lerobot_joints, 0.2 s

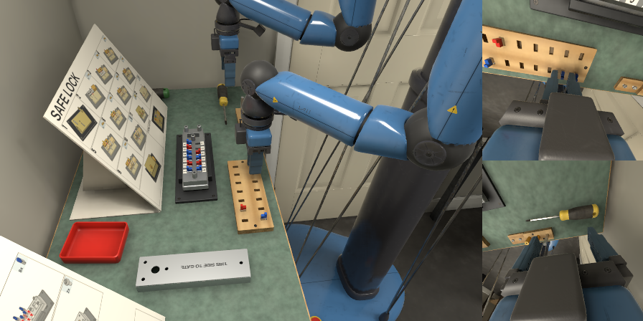R joints 24 -12 119 0 -107 -24, 329 -326 114, 0 0 -100, 0 -100 0, 94. L joints -44 -8 102 0 -95 44, 300 1 42, 0 0 -100, 0 -100 0, 20. Torso joints 828. Base. Camera 419 570 575, -11 -74 -67, -99 13 2
{"right_j1.pos": 23.9, "right_j2.pos": -12.4, "right_j3.pos": 119.4, "right_j4.pos": 0.0, "right_j5.pos": -107.0, "right_j6.pos": -23.9, "right_grip.pos": 100, "left_j1.pos": -44.2, "left_j2.pos": -7.6, "left_j3.pos": 102.1, "left_j4.pos": 0.0, "left_j5.pos": -94.6, "left_j6.pos": 44.2, "left_grip.pos": 22, "t1.pos": 828.0, "forward.pos": 0.0, "left.pos": 0.0, "turn_left.pos": 0.0}

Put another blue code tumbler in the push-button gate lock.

{"right_j1.pos": 23.9, "right_j2.pos": -12.4, "right_j3.pos": 119.4, "right_j4.pos": 0.0, "right_j5.pos": -107.0, "right_j6.pos": -23.9, "right_grip.pos": 100, "left_j1.pos": -44.2, "left_j2.pos": -7.6, "left_j3.pos": 100.7, "left_j4.pos": 0.0, "left_j5.pos": -93.1, "left_j6.pos": 44.2, "left_grip.pos": 21, "t1.pos": 828.1, "forward.pos": 0.1, "left.pos": 0.0, "turn_left.pos": 0.0}
